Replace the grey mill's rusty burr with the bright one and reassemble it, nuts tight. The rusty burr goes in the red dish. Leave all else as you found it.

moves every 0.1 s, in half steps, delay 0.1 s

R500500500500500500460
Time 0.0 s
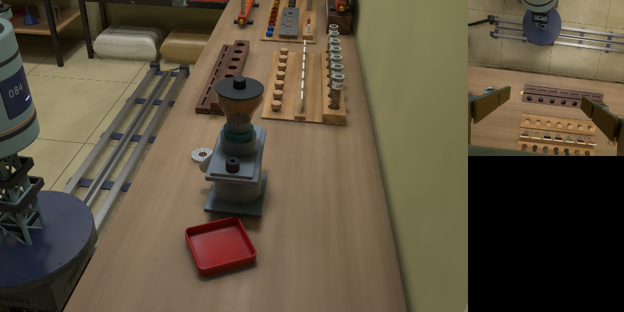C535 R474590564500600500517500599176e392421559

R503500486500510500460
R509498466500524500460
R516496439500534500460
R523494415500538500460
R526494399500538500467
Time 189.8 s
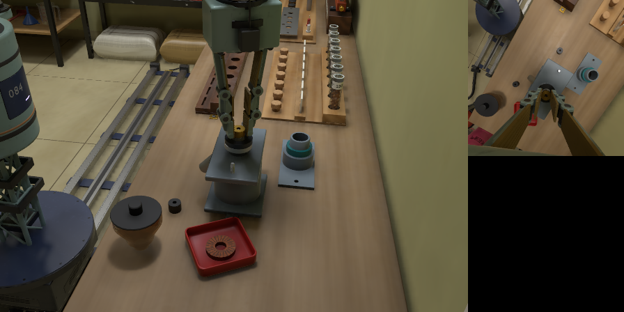C535 R507616443500600500598500517024e426460492

R500500500500584500500
R500500500500584500500
R500500500500586500500
R500500500500586500500
R500500500500586500500
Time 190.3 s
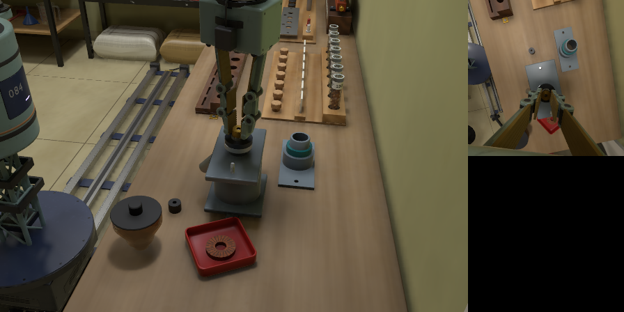C535 R507616443500600500583500444024e426460492

R500500500500584500500
R500500500500584500500
R500500500500584500500
R500500500500586500500
R500500500500586500500
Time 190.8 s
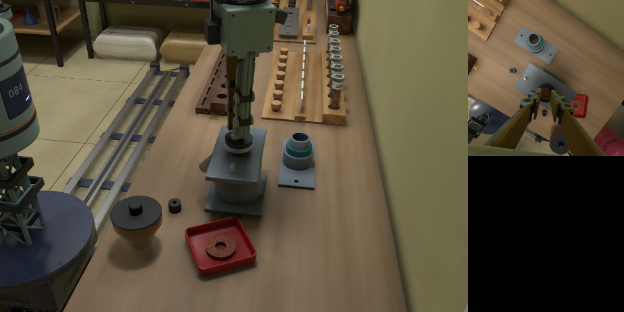C535 R507616443500600500521500402024e426460492

R500500500500580500510
R500500500500552500500
hold
hold
hold
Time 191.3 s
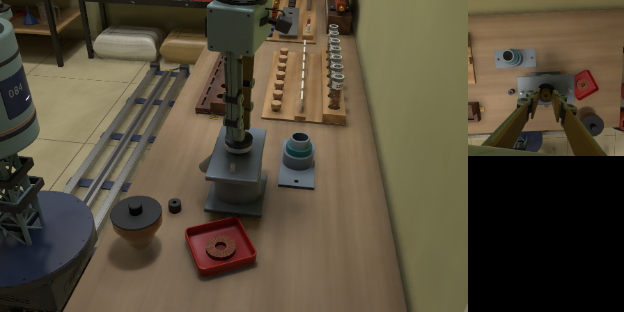C535 R507616443500600500467500406034e427460492

hold
R500500500500468500500
R500500500500434500500
R500500500500418500500
R500500500500418500500
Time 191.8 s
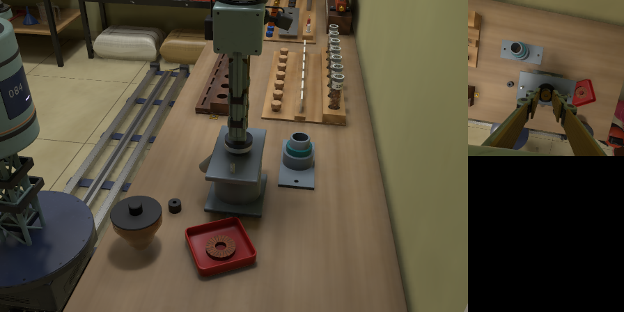C535 R507616443500600500496500400034e427460492

R500500500500420500500
R500500500500420500500
R500500500500420500500
R500500500500420500500
R500500500500418500500
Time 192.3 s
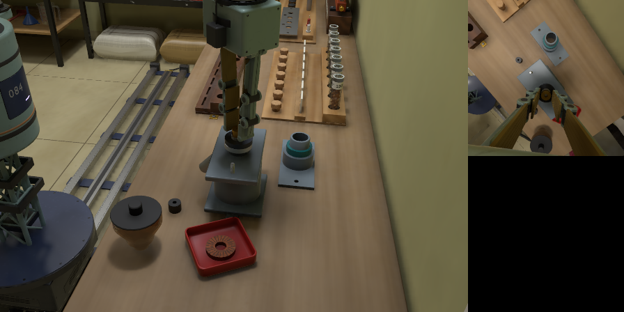C535 R507616443500600500564500423034e426460492

R500500500500418500500
R500500500500420500500
R500500500500420500500
R500500500500420500500
R500500500500420502500
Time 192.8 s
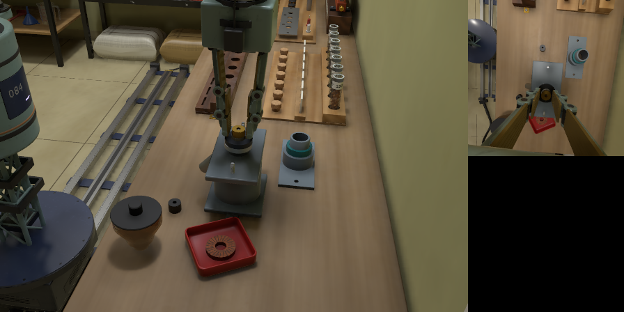C535 R507616443501600500599499486034e426460492

R500500500500420502500
R500500500500420500500
R500500500500418500500
R500500500500418500500
R502500500500420500500
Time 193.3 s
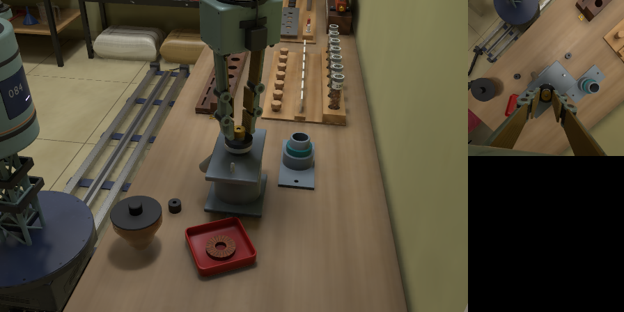C535 R507616443500600500583500556034e426460492

R500500500500420500500
R500500500500420500500
R500500500500420500500
R500500500500420500500
R500500500500420500500
